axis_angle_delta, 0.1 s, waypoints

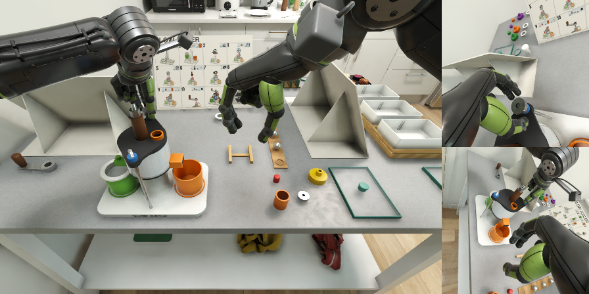R 386 -44 1129, 0 0 -100, 58 82 0, 35, tips 15 22 125, 24 72 126, 7 72 125, -10 40 66, -22 39 60. L 581 186 1044, 0 -1 -100, -81 -59 0, 40, tips 15 -19 124, 24 -74 126, 6 -74 125, -10 -41 66, -21 -39 59. Base. Head 0 41. Camera 107 0 1337, 75 0 -66, 0 -100 0

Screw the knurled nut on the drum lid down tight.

right position: 0.0 0.0 0.0; rotation: -0.21 0.32 -0.92 0.9; gripper: 3.6; thumb: 0.0 0.0 0.0; index: 0.0 0.0 0.0; middle: 0.0 0.0 0.0; ring: 0.0 -0.1 -0.1; little: 0.0 0.1 -0.1
left position: 0.1 -0.2 0.0; rotation: 0.02 0.02 1.00 27.5; gripper: 4.0; thumb: -0.1 0.0 0.0; index: 0.0 0.0 0.0; middle: 0.0 0.0 0.0; ring: 0.0 0.0 0.0; little: 0.1 0.0 -0.1
base: 0.0 0.1 0.0
head: -0.9 0.8
